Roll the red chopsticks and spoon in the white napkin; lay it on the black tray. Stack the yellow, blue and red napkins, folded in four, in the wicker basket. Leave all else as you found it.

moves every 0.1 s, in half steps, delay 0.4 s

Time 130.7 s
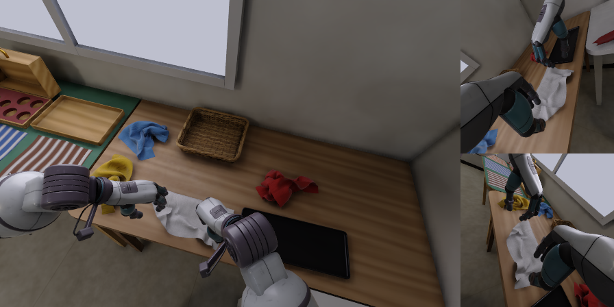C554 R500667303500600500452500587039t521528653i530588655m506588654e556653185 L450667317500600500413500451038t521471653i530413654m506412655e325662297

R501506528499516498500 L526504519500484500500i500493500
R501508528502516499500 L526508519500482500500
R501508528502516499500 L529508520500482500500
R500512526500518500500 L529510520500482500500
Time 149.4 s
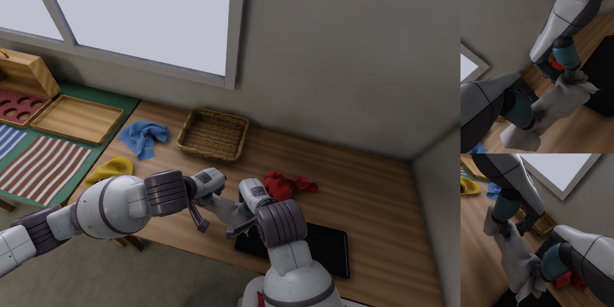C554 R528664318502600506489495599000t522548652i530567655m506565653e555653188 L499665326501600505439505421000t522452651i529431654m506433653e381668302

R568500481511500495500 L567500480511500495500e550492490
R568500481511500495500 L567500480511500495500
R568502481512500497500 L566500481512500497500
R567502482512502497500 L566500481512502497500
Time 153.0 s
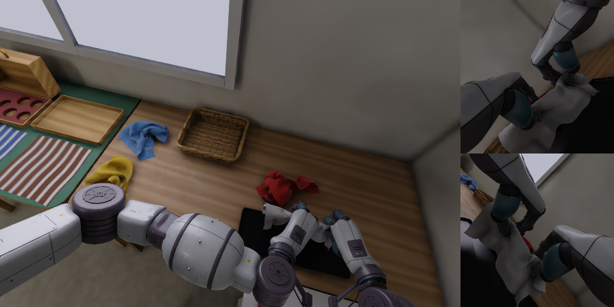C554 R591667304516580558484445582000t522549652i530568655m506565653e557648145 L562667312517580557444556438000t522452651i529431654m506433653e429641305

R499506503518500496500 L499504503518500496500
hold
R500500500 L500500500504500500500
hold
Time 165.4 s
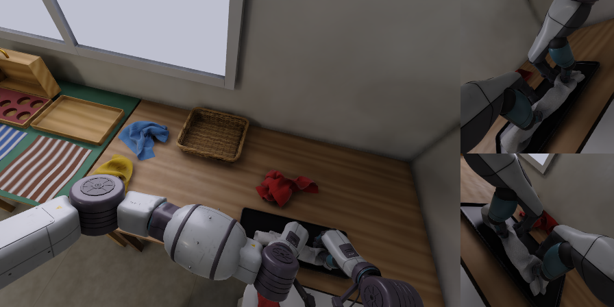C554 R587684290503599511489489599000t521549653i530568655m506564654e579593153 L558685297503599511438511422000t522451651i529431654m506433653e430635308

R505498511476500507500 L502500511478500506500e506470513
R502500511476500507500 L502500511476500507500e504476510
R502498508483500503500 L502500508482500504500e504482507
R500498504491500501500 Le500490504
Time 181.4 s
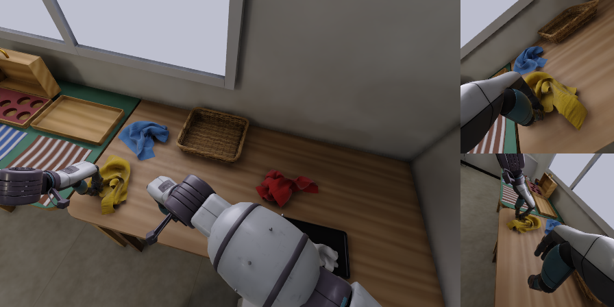C554 R467662317500600500437500577050t521523653i530593655m506593654e568591223 L394688344499600499468499405000t522452654i531434656m506436655e278598298

L500472500
L500474500
L500484500
hold
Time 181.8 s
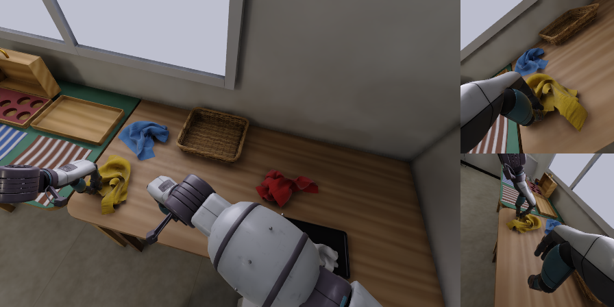C554 R467662317500600500437500577050t521523653i530593655m506593654e568591223 L394685344500600499468499405000t522452654i531434656m506436655e277597297

hold
hold
L499486498503506498500
L495470496508512498500
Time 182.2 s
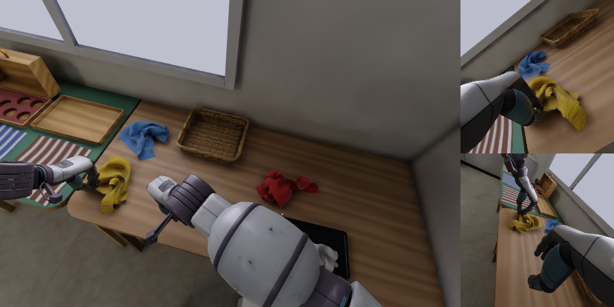C554 R467662317500600500437500577050t521523653i530593655m506593654e568591223 L394680344500600499468499405000t522452654i531434656m506436655e276595296

L493458493510514496500
L493456493510514496500
L492454495511514495500
L495454496510516494500
L494450494510518494500
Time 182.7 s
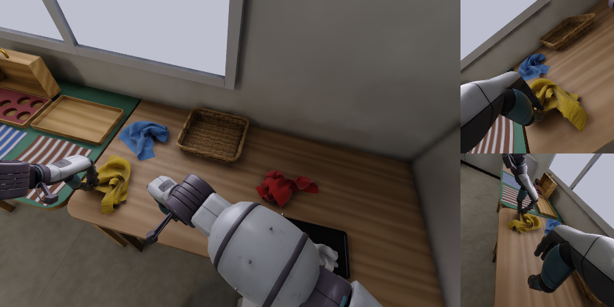C554 R467662317500600500437500577050t521523653i530593655m506593654e568591223 L394678344501600502464502407000t522452654i531434656m506436655e274593294

L496448493510518494500
L496446493509518495500
L497446495506520494500
L498448497506520494500
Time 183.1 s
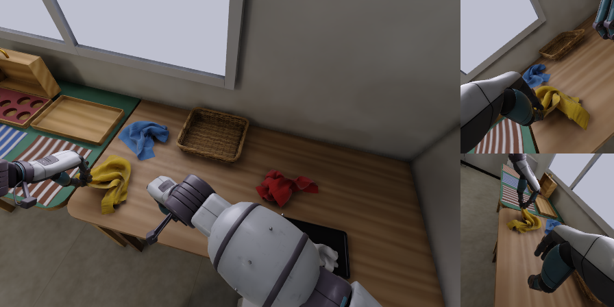C554 R467662317500600500437500577050t521523653i530593655m506593654e568591223 L393668343505599509455510411000t522452654i531434656m506436655e269587288

L498452497506518494500
L498456497506516494500
L496456498506516494500
L496460498504514495500t501482494e488484472
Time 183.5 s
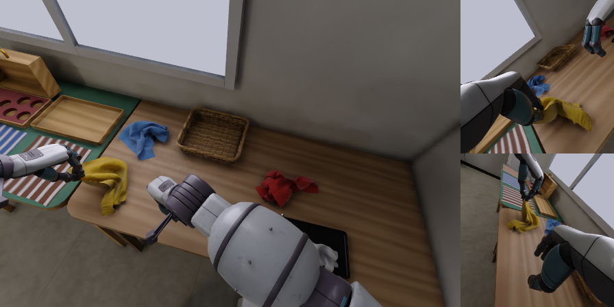C554 R467662317500600500437500577050t521523653i530593655m506593654e568591223 L392656342510598515443518420000t522452654i531434656m506436655e264580280

L499464498504512495500e491490477
L500478500503508498500e494494487
Le497498495
L500500500
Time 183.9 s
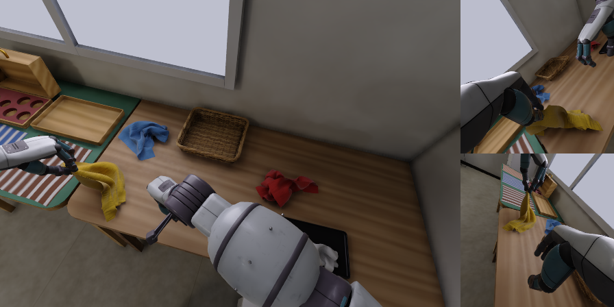C554 R467662317500600500437500577050t521523653i530593655m506593654e568591223 L392646341516597518435524428000t522452654i531434656m506436655e261575274

hold
hold
R502498499503506505500 L500488500499500498500
R506496499505514511500 L501476502500500496500
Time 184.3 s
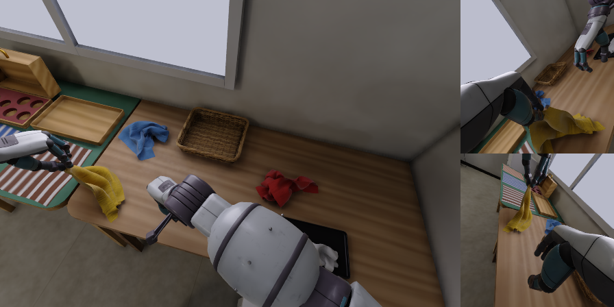C554 R467662317500600500437500577050t521523653i530593655m506593654e568591223 L392641341519596519431527433000t522452654i531434656m506436655e259573271

R510496496506520513500 L504468502499500494500
R508496498506520513500 L506468501499500494500
R506496499506520513500 L507468503500498496500m500506497
R508496498506520513500 L505468504501498494500
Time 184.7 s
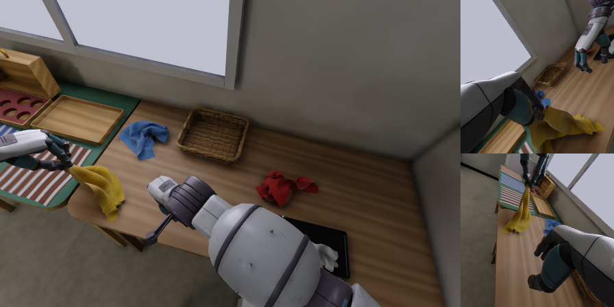C554 R467662317498600501439498579050t521523653i530593655m506593654e568592222 L392640341520596519431527433000t522452654i531434656m506436655e259573270

R508494498506520513500 L507468503500498493500
R507496496506522513500 L508466502500500493500
R507496496507522515500 L511466503499500494500
R507496496507522515500e505530466 L511466503499498494500
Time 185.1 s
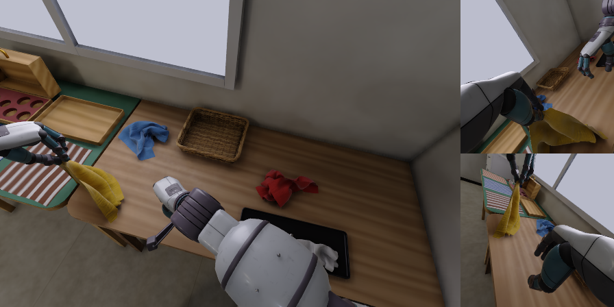C554 R469661317489599506452489587050t521523653i530593655m506593654e571597215 L393633342523595519433530432000t522452654i531434656m506437655e259572269

R508496498507524515500e506532464 L512466504500498493500
R507496496508526516500e501538464 L514466503500500493500
R510496496508526516500 L514466503499500491500
R509496495506526517500 L515466505499498491500
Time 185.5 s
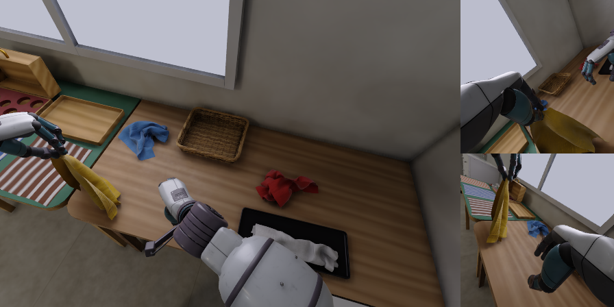C554 R470660316480597512468482593050t521523653i530593655m506593654e572603208 L395626342528594518435532432000t522452654i531434656m506437655e258571268

R507494496506526517500 L517466504500498493500
R508496498507528519500 L517468504500498493500
R508496498506524522500 L519468505499498491500
R510498496503520524500 L519468505499498491500
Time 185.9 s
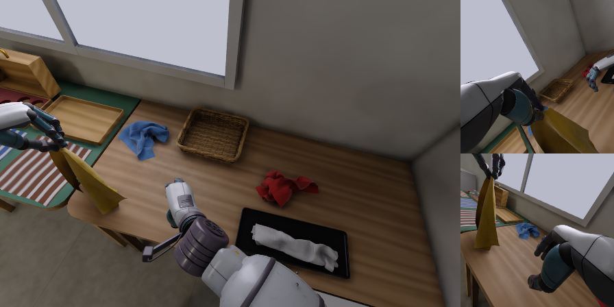C554 R471659316472594521488474596050t521523653i530593655m506593654e573610200 L398618343533593518437536431000t522452654i531434656m506437655e259572269

R510496496500518526500 L521468504496498490500
R510496496499518529500 L524470504496498490500
R510496496501518528500e496524467 L526472505498498492500
R508498498501518528500 L528474504498500492500
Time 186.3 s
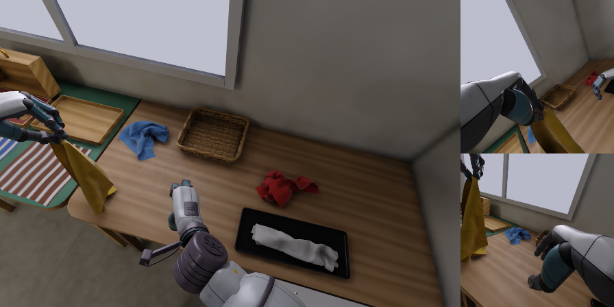C554 R473657316463588531510471595050t521523653i530593655m506593654e572620193 L402611344538591518441539430000t522452654i531434656m506437655e259573271

R508498498501516528500 L528474504499498491500
R508498498501516528500 L528474504499498491500
R508498498501516525500 L528476504498498492500
R508498498500516523500 L530478503498498492500
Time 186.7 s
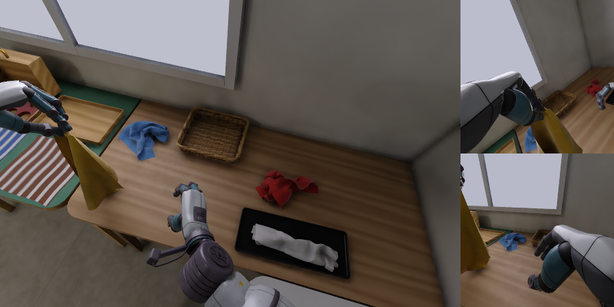C554 R474656315451579536528475593050t521523653i530593655m506593654e571625186 L408605345543588517444541428000t522452654i531434656m506437655e261575275

R508498498500514523500 L528480504499498494500
R505498497500514523500 L528480504499498494500
R505500497500514523500 L530482503499498491500
R505498497499514522500e488522481 L530484503
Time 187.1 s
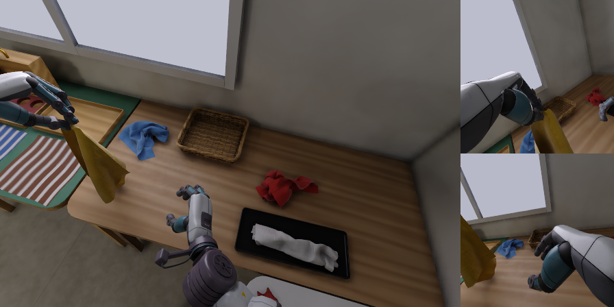C554 R475655315441568543542481589050t521523653i530593655m506593654e569632180 L414599345548586516447543427000t522452654i531434656m506437655e264577281

R505498497501512521500 L527484502499500494500
R503498498501512521500 L527484502499500494500
R503500498500512519500 L529486501499498494500
R503498498499512517500 L529488501499498494500
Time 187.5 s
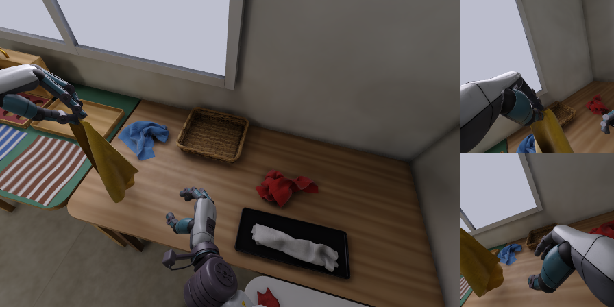C554 R476654315435558549554490584050t521523653i530593655m506593654e566638175 L420595346553583516451545426000t522452654i531434656m506437655e268580287

R502498499500508512500 L517492501
R500500500
hold
hold
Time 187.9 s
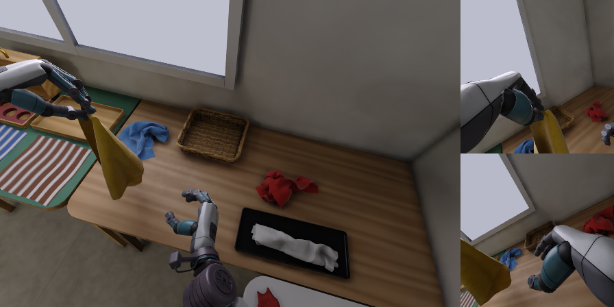C554 R477653314432548555561498579050t521523653i530593655m506593654e564643171 L426592346556582515453546425000t522452654i531434656m506437655e272583293

hold
hold
hold
hold
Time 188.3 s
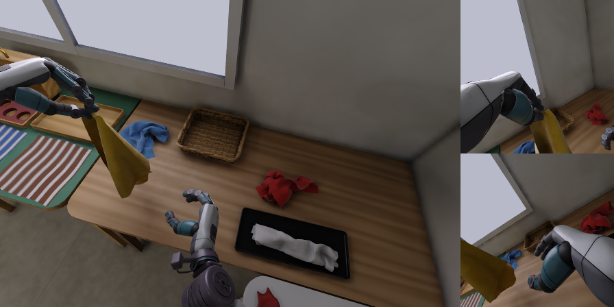C554 R477653314431546556563500577050t521523653i530593655m506593654e562645170 L428591346557581515453547425000t522452654i531434656m506437655e274584295

L500500500
hold
hold
hold
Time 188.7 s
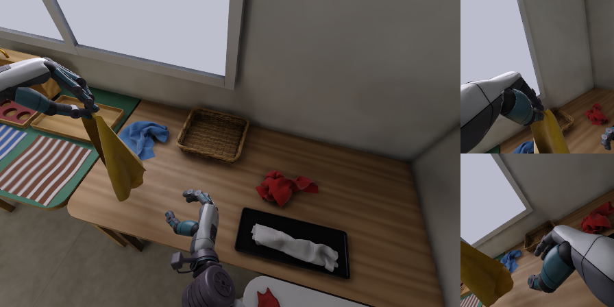C554 R477653314431546556563500577050t521523653i530593655m506593654e562645170 L428592346557581515453547425000t522452654i531434656m506437655e274584295

hold
hold
hold
hold
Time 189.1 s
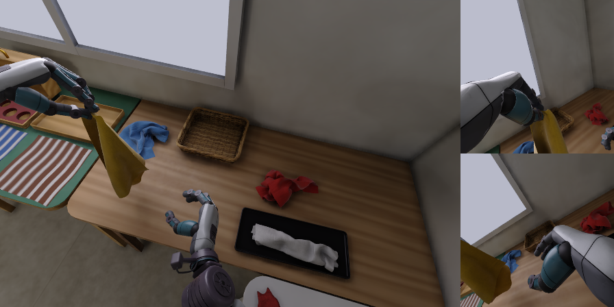C554 R477653314431546556563500577050t521523653i530593655m506593654e562645170 L428592347557581515453547425000t522452654i531434656m506437655e274584295

hold
hold
hold
hold
